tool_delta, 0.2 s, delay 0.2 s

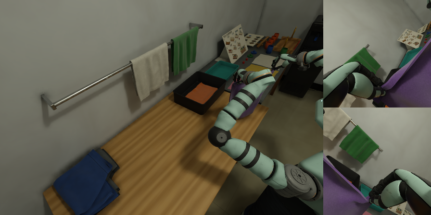R 578 494 798, -28 90 33, -42 -42 80, 0, tips 11 32 105, 18 39 104, 7 44 106. L 360 512 718, -2 90 43, 23 43 -87, 0, tips 12 -31 106, 18 -43 106, 2 -43 106. Base. Camera 1644, -6 68 73, 100 9 0

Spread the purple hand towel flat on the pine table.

R497523457491501502500t506532484i497483490m496487493 L510481457508501498500t505465481i497524487m502512493
